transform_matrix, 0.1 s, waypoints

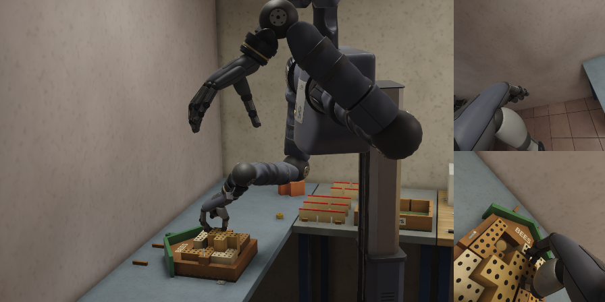R 370 -112 109, -7 -17 -98, 93 -38 0, 25, tips 14 26 124, 24 66 125, 6 66 125, -10 43 56, -22 41 51. L 354 495 568, 0 0 -100, -100 0 0, 96, tips 15 12 123, 21 -106 124, 4 -106 125, -13 -107 122, -28 -104 102. Base. Camera 410 1638 797, -5 -97 -24, -100 6 -4
right matrix: 0.372 0.926 -0.067 0.370 0.910 -0.378 -0.171 -0.112 -0.183 0.003 -0.983 0.109; gripper: 0.025; thumb: 0.014 0.026 0.124; index: 0.024 0.066 0.125; middle: 0.006 0.066 0.125; ring: -0.010 0.043 0.056; little: -0.022 0.041 0.051
left matrix: -0.001 -1.000 0.000 0.354 -1.000 0.001 0.000 0.495 0.000 0.000 -1.000 0.568; gripper: 0.096; thumb: 0.015 0.012 0.123; index: 0.021 -0.106 0.124; middle: 0.004 -0.106 0.125; ring: -0.013 -0.107 0.122; little: -0.028 -0.104 0.102
base: 0.000 0.000 0.000

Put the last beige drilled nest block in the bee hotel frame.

right matrix: 0.372 0.926 -0.067 0.370 0.910 -0.378 -0.169 -0.112 -0.181 0.002 -0.983 0.101; gripper: 0.011; thumb: 0.018 0.050 0.117; index: 0.022 0.054 0.122; middle: 0.006 0.056 0.121; ring: -0.010 0.042 0.056; little: -0.021 0.041 0.051
